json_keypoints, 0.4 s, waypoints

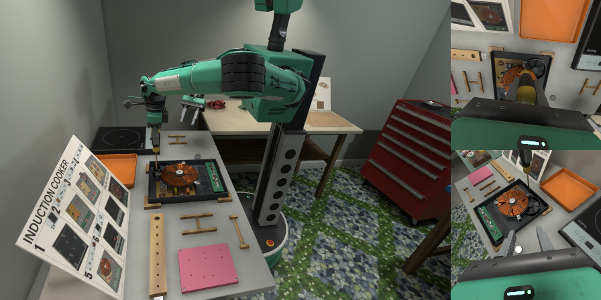R 428 16 198, 34 61 -71, 87 -49 0, 45. L 570 211 213, 0 -2 -100, -8 -100 2, 29. Base. Camera 561 1035 661, -27 -82 -50, -96 24 12
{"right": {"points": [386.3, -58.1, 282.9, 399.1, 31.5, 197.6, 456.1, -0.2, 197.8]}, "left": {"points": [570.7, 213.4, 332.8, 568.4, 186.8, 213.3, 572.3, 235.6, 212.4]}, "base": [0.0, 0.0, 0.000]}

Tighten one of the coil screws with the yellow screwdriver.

{"right": {"points": [386.4, -58.3, 282.9, 399.3, 31.3, 197.6, 456.2, -0.4, 197.8]}, "left": {"points": [569.1, 213.1, 332.5, 578.4, 204.8, 212.7, 562.5, 217.7, 212.3]}, "base": [0.1, -0.1, 0.000]}
